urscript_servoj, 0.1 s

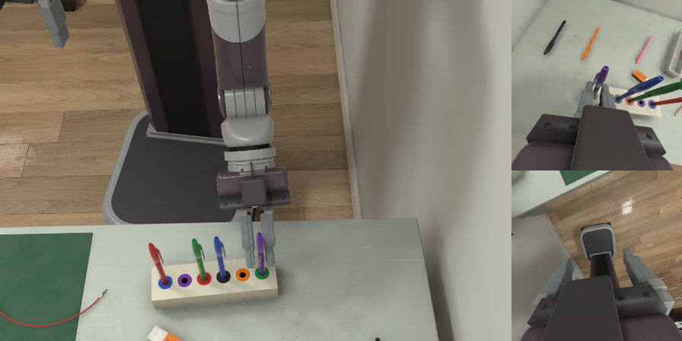R joints -29 31 10 122 0 18 29, 347 -30 268, 0 0 -100, 0 -100 0, 94. L joints 16 65 42 69 -2 -47 0, 551 327 79, 75 19 -64, 25 -97 0, 16. Torso joints 881. Camera 920 412 847, -55 -12 -83, -16 99 -4
servoj([-0.5074, 0.5376, 0.1661, 2.1270, -0.0028, 0.3114, 0.5100]) # right
rq_move(0) # right
servoj([0.2853, 1.1400, 0.7321, 1.2107, -0.0346, -0.8219, -0.0018]) # left
rq_move(211) # left
set_torso([0.881])

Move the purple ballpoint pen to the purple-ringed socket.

servoj([0.2873, 1.1401, 0.7328, 1.2113, -0.0372, -0.8225, -0.0007]) # left
rq_move(255) # left
